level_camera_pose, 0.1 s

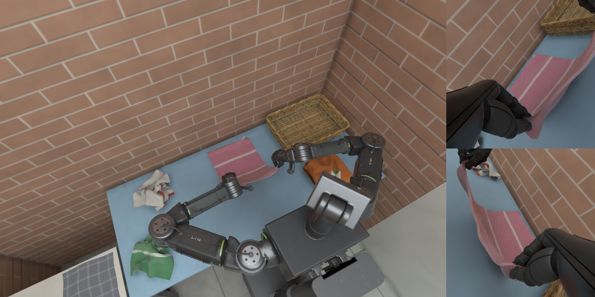R 181 1111 577, 4 100 -3, -80 5 59, 0, tips 13 33 105, 17 42 105, 5 43 107, -10 38 102, -23 40 92. L -34 1110 479, 1 100 -4, 14 -4 -99, 0, tips 12 -32 105, 19 -42 105, 6 -42 108, -10 -38 102, -23 -40 92. Base. Camera 1328, -6 85 52, 100 7 0
R545778394504600497420505559000t500500500i500500500m500500500r500500500l500500500 L492777370501600496514496401000t500500500i500500500m500500500r500500500l500500500 B500500500

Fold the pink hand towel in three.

R548785387514599490420517557000t502528486i499484493m499487493 L495785363502599483513483402000t504471486i497516492m498512493l499499500
